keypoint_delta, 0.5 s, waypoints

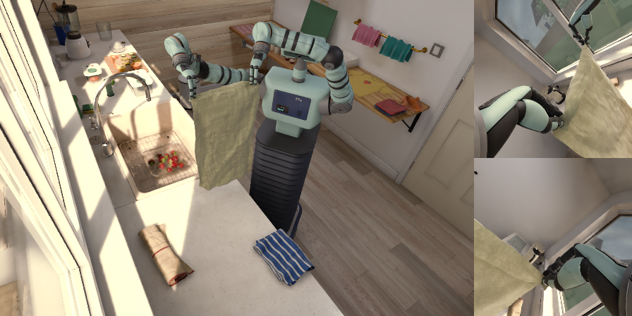R -127 601 992, 15 91 -39, 33 -41 -85, 0, tips 13 31 105, 18 41 105, 5 41 106. L 97 605 1118, -4 97 -22, 17 23 96, 0, tips 12 -31 105, 19 -42 106, 3 -42 106. Base. Camera 2063, 4 67 74, 100 -6 0

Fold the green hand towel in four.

R476499514499501501499501501t502523490i498485493m499493496 L475500516500501502500501502t502476490i498515492m501509495 B500500500
